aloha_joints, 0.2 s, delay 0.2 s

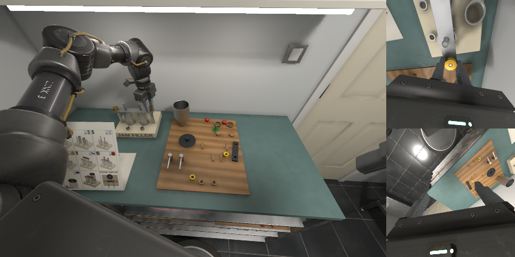R joints 151 41 -79 138 -69 59 -138, 266 -183 489, 11 16 -98, 20 96 18, 110. L joints 106 36 -132 61 -68 26 23, 617 468 158, 0 0 -100, 100 -3 0, 26. Torso joints 808. Base. Head 21 46. Camera 125 29 644, 64 25 -72, 36 -93 0
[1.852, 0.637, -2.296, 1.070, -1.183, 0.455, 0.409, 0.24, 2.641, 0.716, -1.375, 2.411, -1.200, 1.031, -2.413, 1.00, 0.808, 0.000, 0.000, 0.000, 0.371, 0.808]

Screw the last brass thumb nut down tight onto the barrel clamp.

[1.856, 0.641, -2.302, 1.083, -1.174, 0.453, -0.470, 0.16, 2.640, 0.716, -1.373, 2.413, -1.197, 1.030, -2.409, 1.00, 0.808, 0.000, 0.000, 0.000, 0.369, 0.807]
